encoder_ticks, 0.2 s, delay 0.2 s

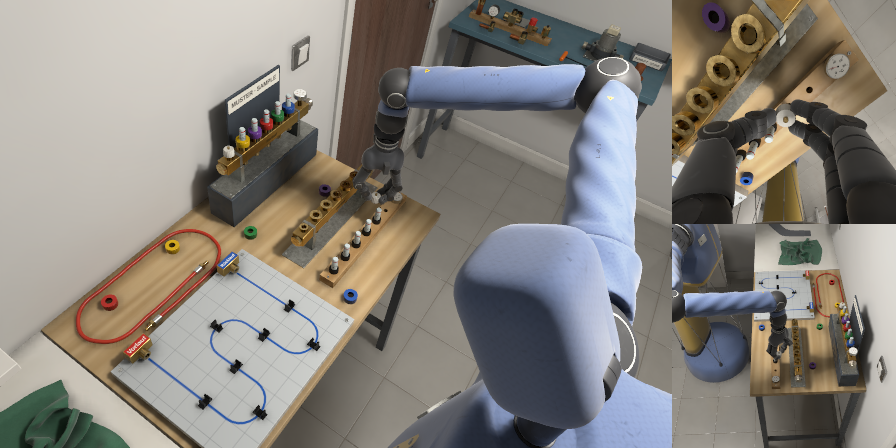R joints 118 63 -129 105 -74 8 -106, 695 -523 119, 0 0 -100, -57 -82 0, 15, tips 0 -20 176, 15 18 178, -15 17 178. Torso joints 736. Camera 85 301 1118, 44 -49 -75, -67 -74 9
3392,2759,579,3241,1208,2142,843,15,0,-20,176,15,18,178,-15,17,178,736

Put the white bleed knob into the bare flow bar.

3406,2673,584,3283,1232,2173,549,0,0,3,166,15,-1,170,-15,-1,171,734
